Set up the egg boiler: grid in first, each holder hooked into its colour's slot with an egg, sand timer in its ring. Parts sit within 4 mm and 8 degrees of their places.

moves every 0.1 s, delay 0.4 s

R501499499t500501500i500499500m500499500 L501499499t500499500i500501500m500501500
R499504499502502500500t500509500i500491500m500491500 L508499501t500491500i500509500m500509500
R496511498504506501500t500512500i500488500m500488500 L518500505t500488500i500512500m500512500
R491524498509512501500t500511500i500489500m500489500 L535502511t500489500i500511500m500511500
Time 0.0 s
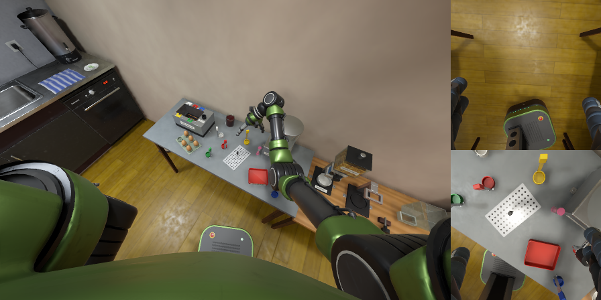C558 R538672386498600509598500521126t500425646i512574647m488574647e557631299 L322692298495600503553500585126t500575645i512426647m488426647e399642261

R486536498513519502500t500510499i500490499m500490499 L553505517t500489500i500511500m500511500
R482546498517523501500t500511500i500489500m500489500 L567506521t500489500i500511500m500511500
R480551498519525500500t500511500i500489500m500489500 L574506524t500489500i500511500m500511500
R479551499519526498500t500512500i500488500m500488500 L575506525t500489500i500511500m500511500
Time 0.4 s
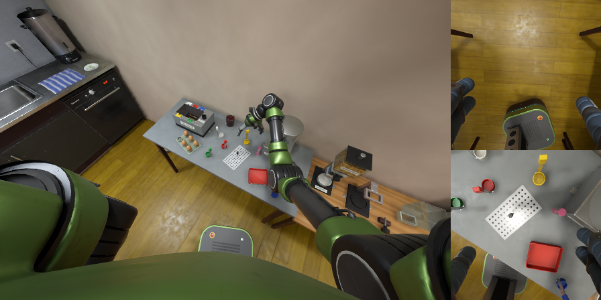C558 R537674386498599512599500517112t500435646i512564647m488564647e557633297 L326692300495600503553500585113t500566646i512436647m488436647e401643261

R479550499519525497500t500511500i500489500m500489500 L575507525t500489500i500511500m500511500
R481542499516521497500t500511500i500489500m500489500 L575508525t500489500i500511500m500511500
R486533498513516497500t500511500i500488500m500488500 L575508525t500489500i500512500m500512500
R491519499509510498500t500512500i500488500m500488500 L576507525t500489500i500512500m500512500
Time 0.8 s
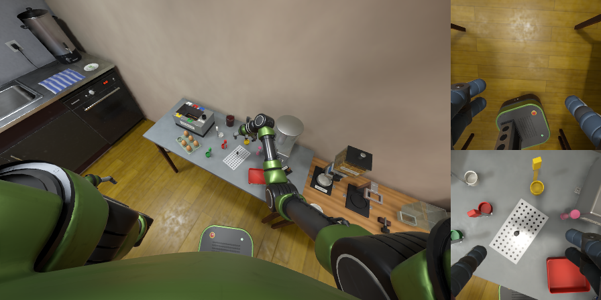C558 R530691386504595531599500489087t500447646i512551647m488551647e554643283 L348694308494600503553501585088t500553646i512448647m488448647e419651260

R496510499505505499500t500512500i500488500m500488500 L576506525t500498500i500502500m500502500
Rt500512500i500488500m500488500 L576506525t500493499i500505499m500505499
Rt500512500i500488500m500488500 L576507525t500498500i500501500m500501500
Rt500504499i500497499m500497499 L575507525t500492499i500506499m500506499
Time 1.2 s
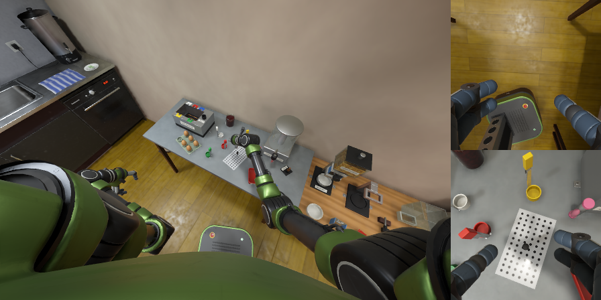C558 R524705387517588544594500465061t500460646i512538647m488538647e550649272 L375697317494600503553501585062t500540646i512461647m488461647e438656255

Rt500509497i500493498m500493498 L572507524t500498500i500503500m500503500
Rt500502499i500498499m500498499 L562506520t500494499i500504500m500504500
Rt500507498i500494499m500494499 L549505516t500501500i500501500m500501500
Rt500500501i500499501m500499501 L531502510
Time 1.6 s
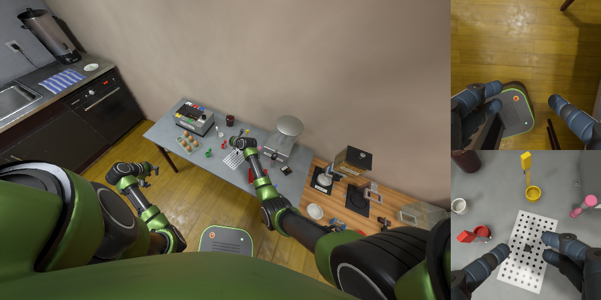C558 R523707387519587546593500462033t500474646i512525647m488525647e549649271 L402700326494600502553501585051t500534646i512466647m488466647e450657246

Rt500502500i500499500m500499500 L515501505i500499500m500499500
Rt500506499i500495499m500495499 L505500501
Rt500501500i500499500m500499500
Rt500504499i500496499m500496499
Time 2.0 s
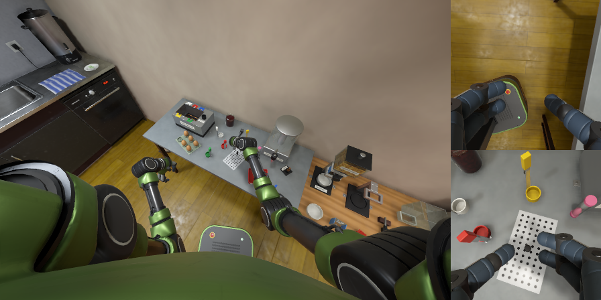C558 R523707387519587546593500462023t500480644i512520645m488520645e549649271 L423702334494600503553501585044t500531645i512470646m488470646e452656239

Rt500495502i500503501m500503501
hold
R501499498
L500499498
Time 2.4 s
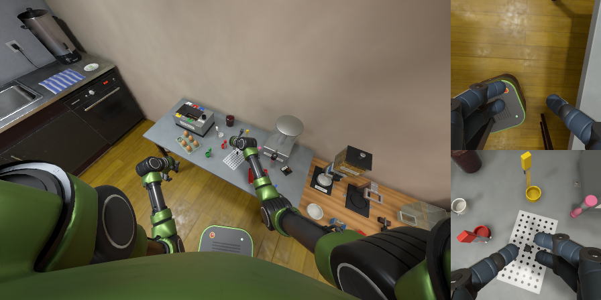C558 R523707387519587546593500462018t500483644i512518645m488518645e549649271 L425702334495600503553500585046t500532645i512469646m488469646e452656238

R502499498
L501498498
hold
L501499499
R500499499
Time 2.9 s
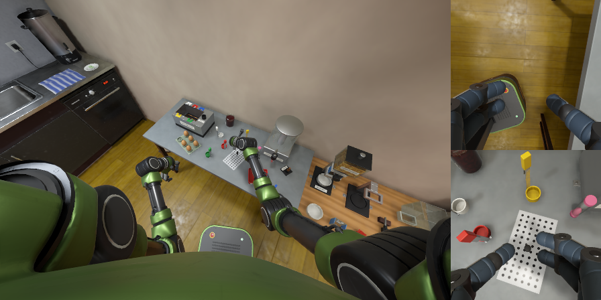C558 R524707387519587546593500462025t500479646i512520646m488520646e549649270 L425702334495600503553500585046t500532645i512469646m488469646e452656238

hold
L500499499
Re500503501 Le499503501
Re500506501 Le499507502
R501498499e500509500 Le499510502
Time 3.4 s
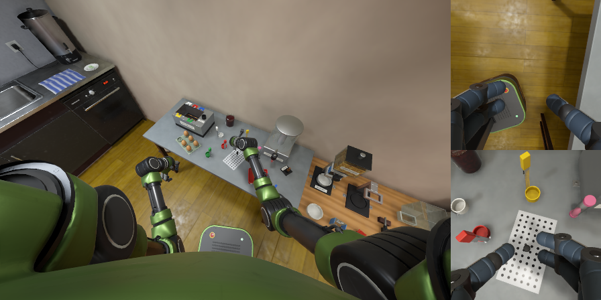C558 R524707387519587546593500462025t500478646i512520646m488520646e549649270 L425702334495600503553500585046t500532645i512469646m488469646e452656238

Re500511500 L501498499e499512502
Re500513500 Le499514503
Re500516501 Le498517504
R500499498e500518501 Le498519504
Re499520501 L500499499e498521505
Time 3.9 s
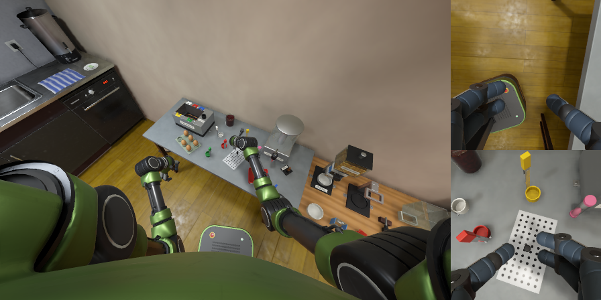C558 R524705387519587547593500462025t500478646i512520646m488520646e549649270 L425700334495600503553500585046t500532645i512469646m488469646e452656238

Re499521502 Le497522506
Re499522503 Le497524507
Re499523503 Le496525508
Re499523504 Le496526509
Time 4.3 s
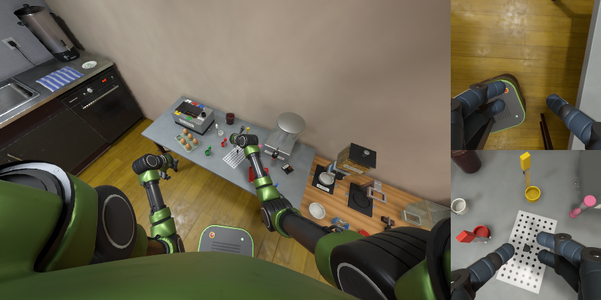C558 R524699387519587547593500462025t500478646i512520646m488520646e549650270 L425695334495600503553500585046t500532645i512469646m488469646e452656239

Re499523505 Le496526510
Re499523505 Le495526510
Re499523506 Le495526511
Re498523506 Le495526512
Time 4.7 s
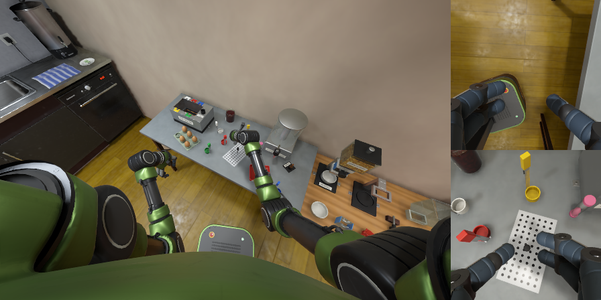C558 R524691387519587546593500462025t500478646i512520646m488520646e549649270 L425687334495600503553500585046t500532645i512469646m488469646e451656241

Re498522507 Le494526513
Re498522507 Le494526514
Re498522507 Le494525515
Re498521508 Le494525515
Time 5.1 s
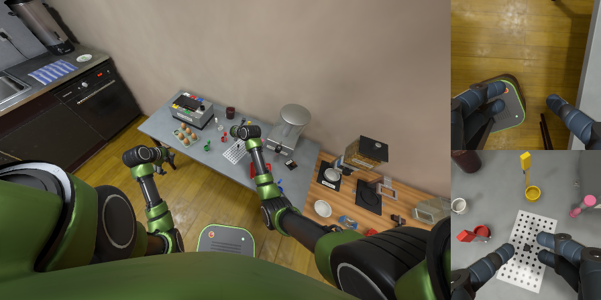C558 R524682387519587546593500462025t500478646i512520646m488520646e549649271 L425678334495600503553500585046t500532645i512469646m488469646e450657244

Re498521508 Le493524516
Re498520509 Le493524516
Re498520509 Le493524517
R501500499e498518509 Le493522517
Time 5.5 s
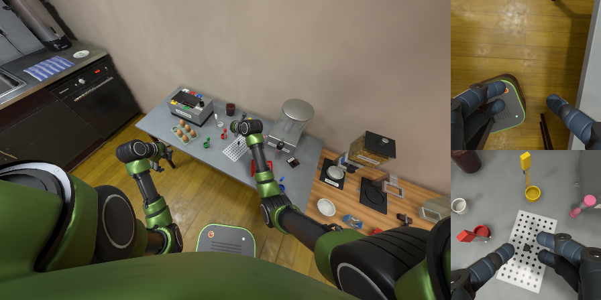C558 R524673387519587546593500462025t500478646i512520646m488520646e548648273 L425669334495600503553500585046t500532645i512469646m488469646e448657249

Re498515508 Le494518515
Re498512507 L501500499e495514512
Re499509505 Le496511509
hold
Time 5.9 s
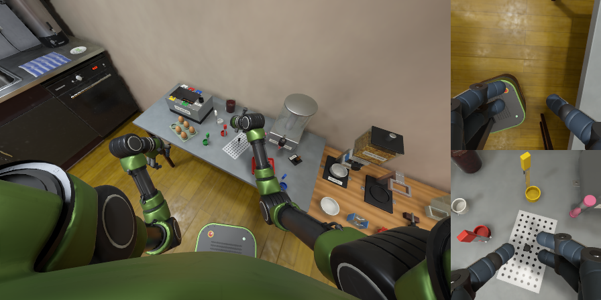C558 R524664387519587546593500462025t500478646i512520646m488520646e548647275 L425660334495600503553500585046t500532645i512469646m488469646e445657254

Re499505504 Le498506505
hold
hold
hold
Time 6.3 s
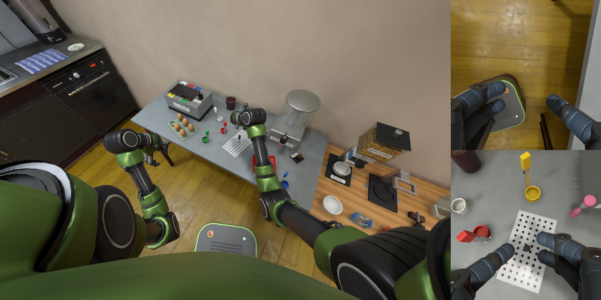C558 R524658387519587546593500462025t500478646i512520646m488520646e547646277 L425654334495600503553500585046t500532645i512469646m488469646e444656259

hold
R501504499500494500500
R501508499500487500500
R502515498501477500500
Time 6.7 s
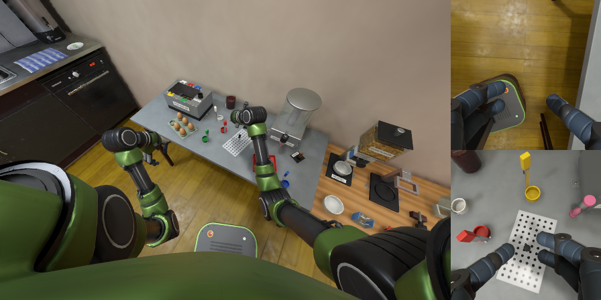C558 R524656387519587546593500462025t500478646i512520646m488520646e547645278 L425652334495600503553500585046t500532645i512469646m488469646e443656260

R502519499502469500500
R503522499502464500500
R503523499502462500500
R503523499502462500500
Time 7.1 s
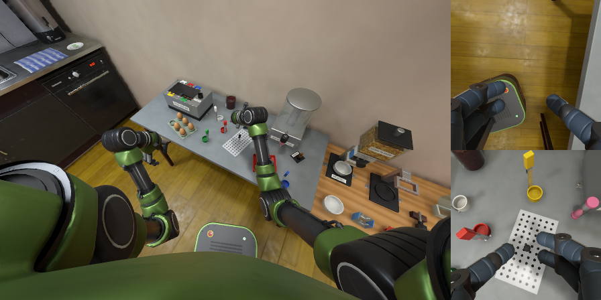C558 R524658387516587547595500468025t500478646i512520646m488520646e548646278 L425652334495600503553500585046t500532645i512469646m488469646e443656260

R502523500502462501500
R502522501501461501500
R502523501501462501500
R502524501501467501500
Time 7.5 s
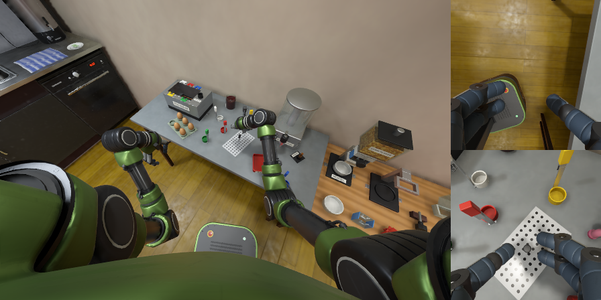C558 R524665387496586552600500509025t500478646i512520646m488520646e552646278 L425652334495600503553500585046t500532645i512469646m488469646e443656260

R501525500501475501500
R501526499501485500500
R501524498500493500500
R501517498
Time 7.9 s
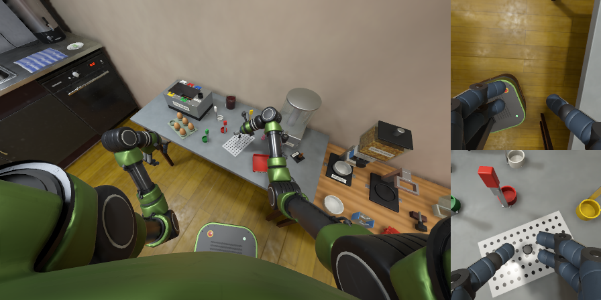C558 R524674387472585545585500553025t500478646i512520646m488520646e556641286 L425652334495600503553500585046t500532645i512469646m488469646e443656260

hold
hold
hold
hold
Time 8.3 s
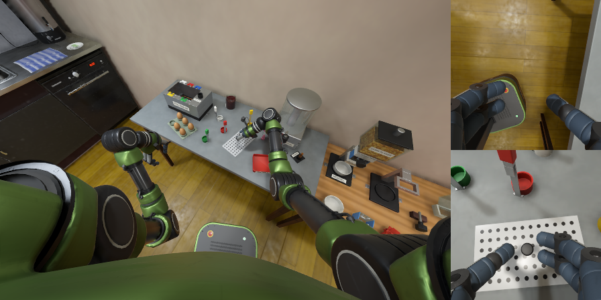C559 R524683387461584538570500572025t500478646i512520646m488520646e557637292 L425652334495600503553500585046t500532645i512469646m488469646e443656260

R499498499
R499497499t500504500i500497500m500497500
Rt500505500i500496500m500496500
Rt500505500
Rt500505500i500496500m500496500
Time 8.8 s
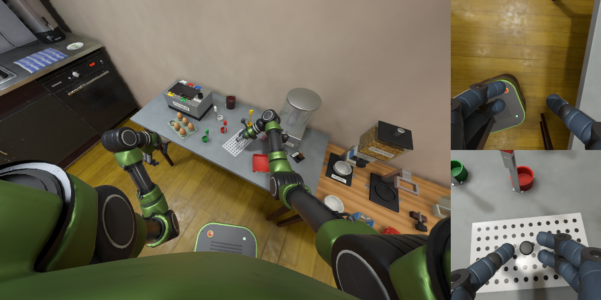C558 R524685387461584538570500572025t500478646i512520646m488520646e558637292 L425652334495600503553500585046t500532645i512469646m488469646e443656260

Rt500505500i500496500m500496500
Rt500505500i500496500m500496500
Rt500505500i500496500m500496500
Rt500501499i500496500m500496500
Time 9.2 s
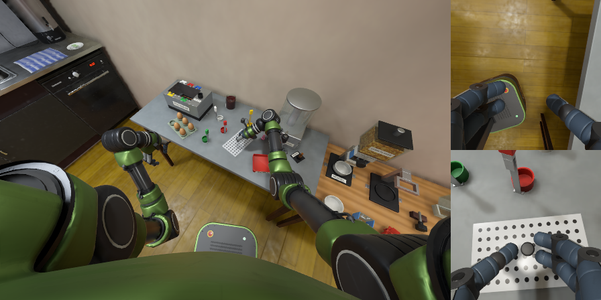C558 R524685387461584538570500572017t500483646i512517646m488517646e557637292 L425652334495600503553500585046t500532645i512469646m488469646e443656260

Ri500496500m500501500
Rt500504498i500499499m500499499
Rt500508497i500497498m500496498
Rt500512496i500495498m500493498
R500497499i500494498m500493498 L501500499
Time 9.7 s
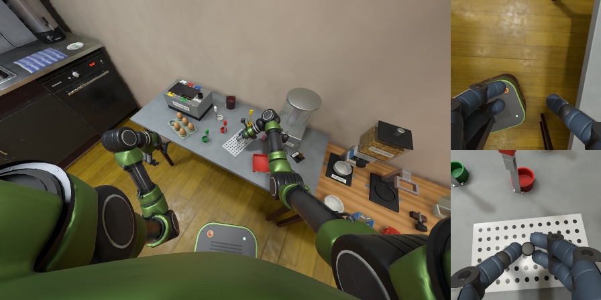C558 R524685387461584538570500572009t500487646i512513647m488513647e557637292 L425652334495600503553500585046t500532645i512469646m488469646e443656260

R500489499t500509497m500492498 L508503503501502502500
R501478499500501500500i500493497m500492497 L518508508503506504500
R504466500499505499500 L534514516505510507500
R507456499498511498500 L547520522508514510500
R511444499496519497500 L558525528510518512500
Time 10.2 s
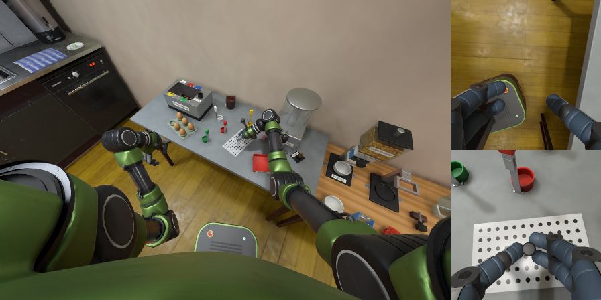C558 R524685387461584538570500572006t500490645i512513646m488514646e557637292 L425652334495600503553500585046t500532645i512469646m488469646e443656260

R513433500495524496500 L562528530512519512500
R513426502494528496500 L562528530513519511500
R507425504493529496500 L558526528512518510500
R491433511494529498500 L547521523510515507500
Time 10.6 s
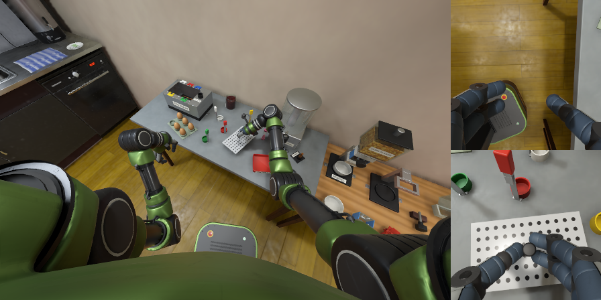C559 R525675387464585539574500568006t500490645i512512646m488513646e557638291 L435657339488599509562500579046t500532645i512469646m488469646e446656255

R473443518495527499500 L533515516508511504500
R453455526497525500500 L518508509505506502500
R439464531499523500500 L507503503
R431475534503520500500 L502501500501501500500
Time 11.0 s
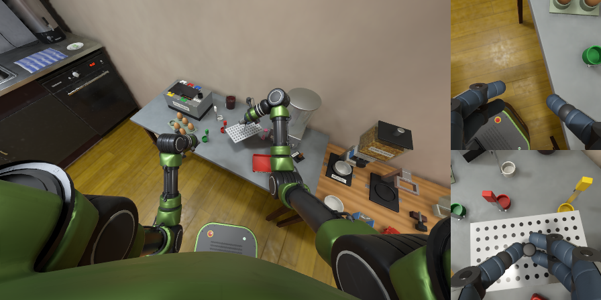C558 R529650388482589541591500541006t500490645i512512646m488513646e556636294 L456667351478594526578501563046t500532645i512469646m488469646e447657250

R430483534506518500500
R437492531510515500500
R446499526511511499500
R462504518511507499500
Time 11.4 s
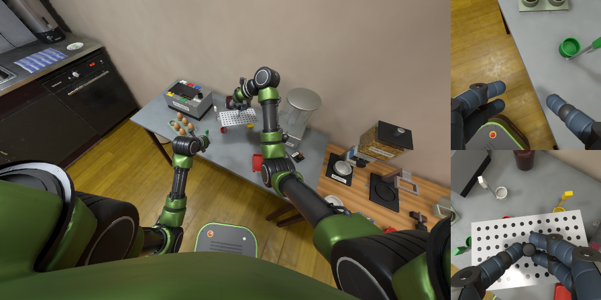C559 R516633397496592540600500510005t500490645i512512646m488513646e547626303 L465671355476591535583501555046t500532645i512469646m488469646e447657250

R475505512508504499500
R489505505505502500500
hold
R500500499
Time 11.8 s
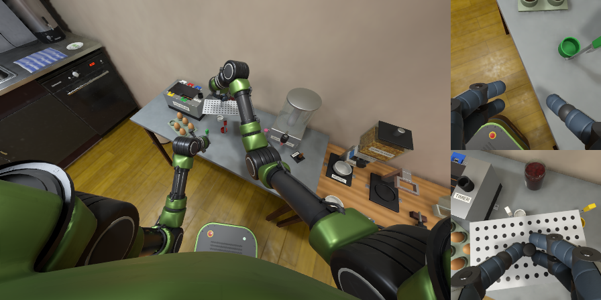C559 R494629409505588548600500490005t500490645i512512646m488513646e533618307 L465671355477591535584500555046t500532645i512469646m488469646e448657249

hold
hold
hold
B501503499
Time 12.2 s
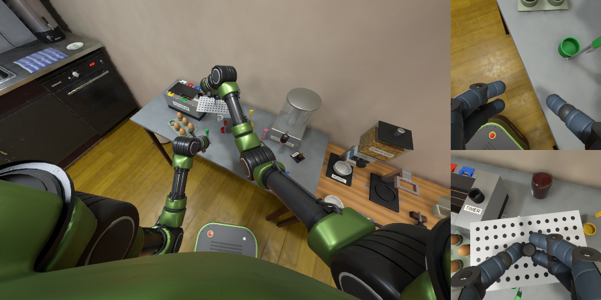C559 R487631413508584553599500486005t500490645i512512646m488513646e529617306 L465671355477591535584500555046t500532645i512469646m488469646e448657249

B502509496
B503516493
B504523491
B505530489
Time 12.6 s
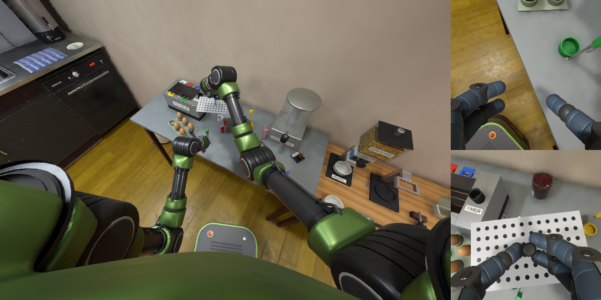C559 R487631413507584554599500486005t500490645i512512646m488513646e529617306 L465671355477591535584500555046t500532645i512469646m488469646e448657249

B506535487
L498499499 B508540485
B509545483
B510550480
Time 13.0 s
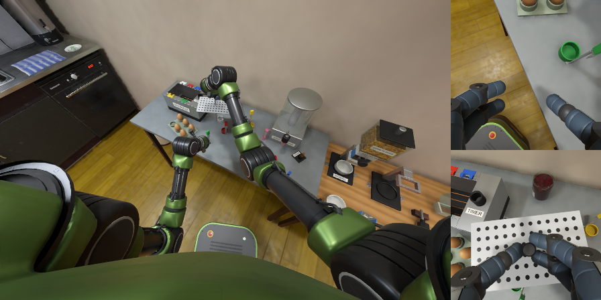C558 R486631413507584554599500486005t500490645i512512646m488513646e528617306 L465671356476591535584501555046t500532645i512469646m488469646e447657250

B511554479
B511558478
B512561476
B513563475
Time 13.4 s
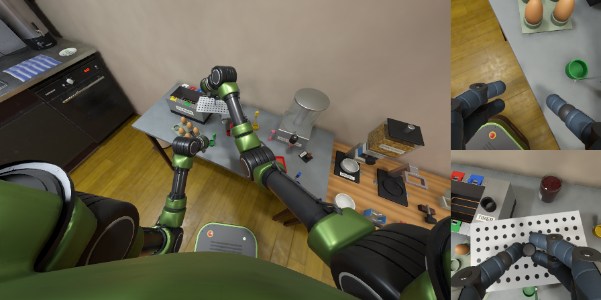C558 R487631413507584554599500486005t500490645i512512646m488513646e529617306 L465671356477591535584500555046t500532645i512469646m488469646e447657250

B513565475
B513566475
B513566474
B513566474
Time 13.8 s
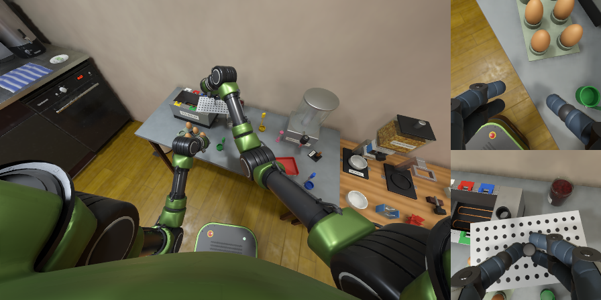C558 R487631413507584554599500486005t500490645i512512646m488513646e529617306 L465671356477591535584500555046t500532645i512469646m488469646e448657250

B513565475
Rt500507497m500491496 B513564475
B512561476
B512558477
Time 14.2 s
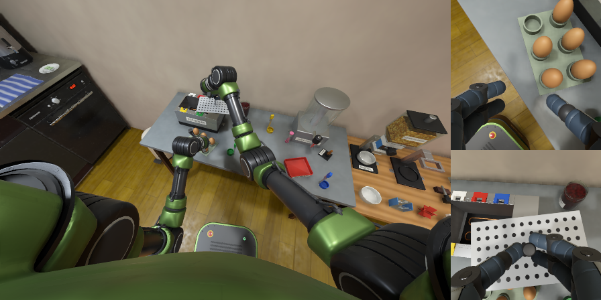C558 R487631413507584554599500486005t500490645i512512646m488513646e529617306 L465671356477591535584500555046t500532645i512469646m488469646e448657249

B511555479
B510551480
B509546482
B508542484
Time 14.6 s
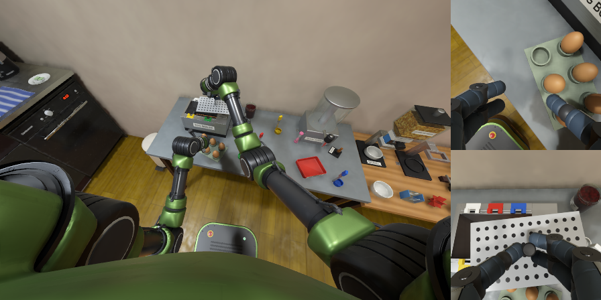C559 R487631413508584554599500486005t500490645i512512646m488513646e530617306 L465671355477591535584500555046t500532645i512469646m488469646e448657249

B507537486
B506530488
B504524491
B503518493
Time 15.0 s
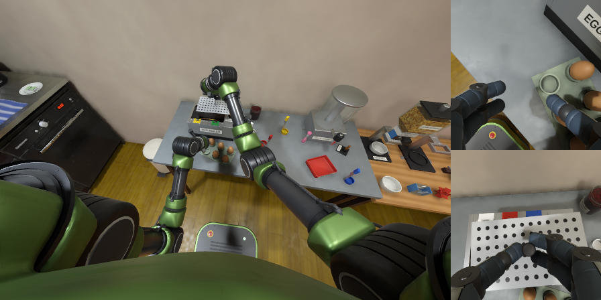C559 R487631413508584554599500486005t500489645i512512646m488512646e530617306 L466671355477591535584500555046t500532645i512469646m488469646e449657249

B502511495
hold
hold
hold
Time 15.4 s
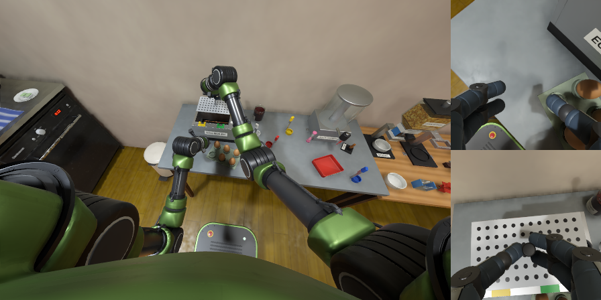C559 R487631413508584554599500486005t500489645i512512646m488512646e530617305 L466671355477591535584500555046t500532645i512469646m488469646e449657249

hold
hold
hold
hold
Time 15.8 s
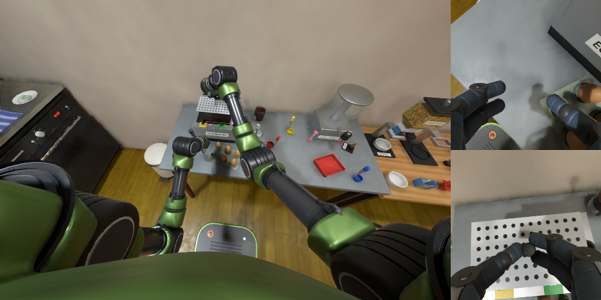C559 R487631413507584554599500486005t500489645i512512646m488512646e530617306 L466671355477591535584500555046t500532645i512469646m488469646e448657249

hold
hold
R500508498499500500500
R497519498
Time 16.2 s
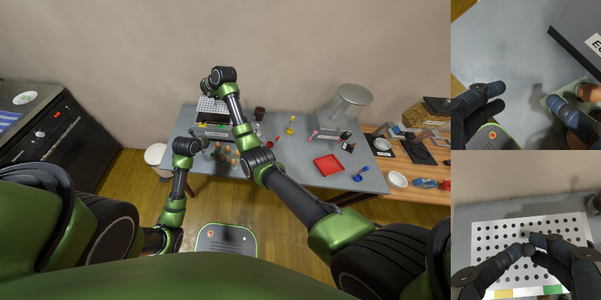C559 R487631413507584554599500486005t500489645i512512646m488512646e529617306 L465671355477591535584500555046t500532645i512469646m488469646e448657249

R495528497498500499500
R494532497498500499500
R495533497498500499500
R495533497498500500500
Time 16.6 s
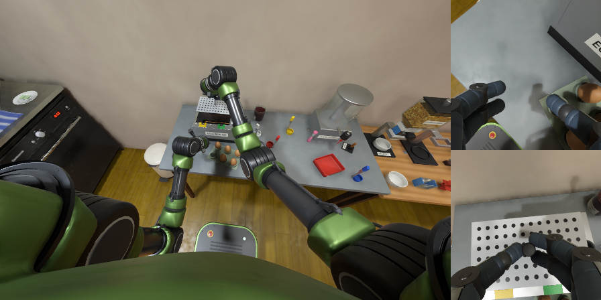C559 R487631413507584553599500486005t500489645i512512646m488512646e529617306 L465671355477591535584500555046t500532645i512469646m488469646e448657249

R497525498
R499515498
R500508498
R501507498
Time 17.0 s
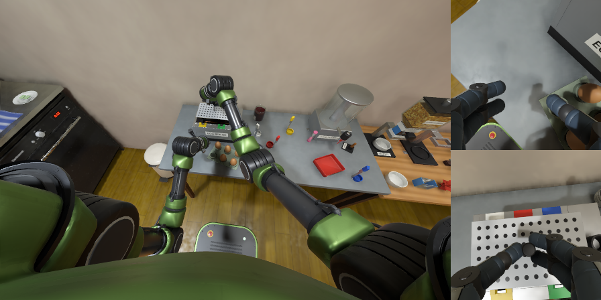C559 R485643412509586551599498486005t500489645i512512646m488512646e529619304 L465671355477591535584500555046t500532645i512469646m488469646e448657249

R501507499
R501507499
R501504499500500500500
hold
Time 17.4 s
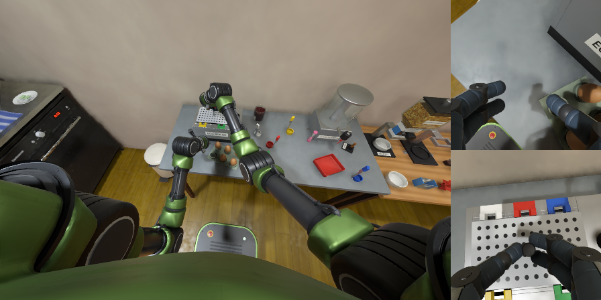C559 R484650412508586550599498486005t500489645i512512646m488512646e529620303 L465671355477591535584500555046t500532645i512469646m488469646e448657249

hold
hold
hold
hold
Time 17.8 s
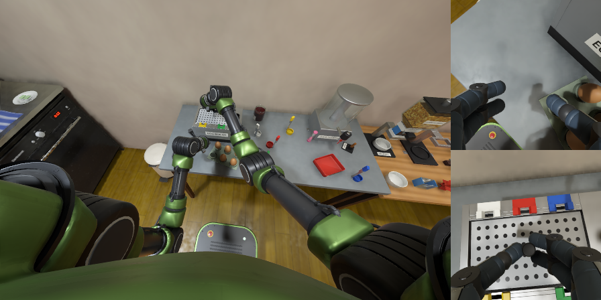C559 R484653412508586550599498486005t500489645i512512646m488512646e529621303 L465671355477591535584500555046t500532645i512469646m488469646e448657249

hold
hold
R500508499
R500519499499500500500
R500533498
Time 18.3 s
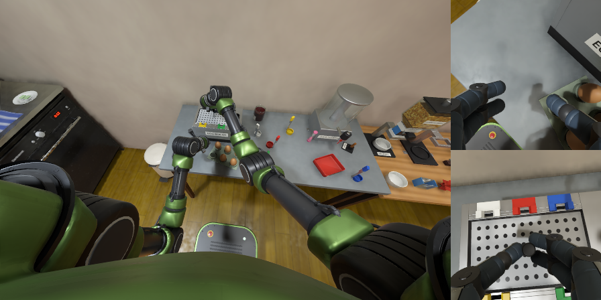C559 R484653412508586550599498486005t500489645i512512646m488512646e529621303 L465671355477591535584500555046t500532645i512469646m488469646e448657249

R501539499
R501538498
R501531498
R501522498
R501515498
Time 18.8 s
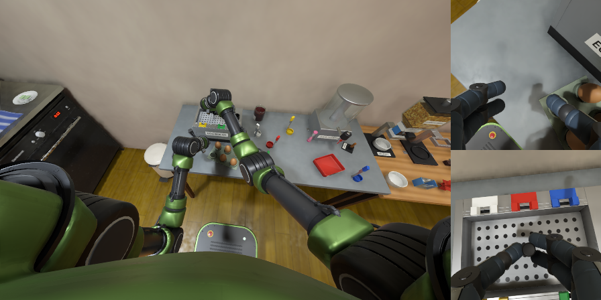C559 R483659412508587549599498486005t500489645i512512646m488512646e529621303 L465671355477591535584500555046t500532645i512469646m488469646e448657249

hold
R501502499
hold
hold
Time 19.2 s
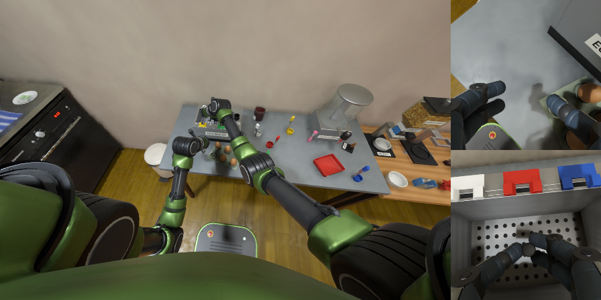C559 R483672412509587549599498486005t500489645i512512646m488512646e529622302 L465671355477591535584500555046t500532645i512469646m488469646e448657249

hold
Rt500504499i500496499m500496499
Rt500499500i500499500m500499500
Rt500498500i500502500m500502500
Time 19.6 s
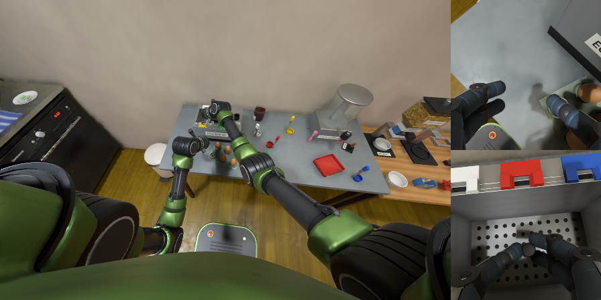C559 R484674412508587549599498486005t500489645i512512646m488512646e529622302 L465671355477591535584500555046t500532645i512469646m488469646e448657249

Rt500497500i500503500m500503500
Rt500497500i500504500m500504500
Rt500492500i500507500m500508500
R501500498i500505500m500506500
Rt500494500i500504500m500503500
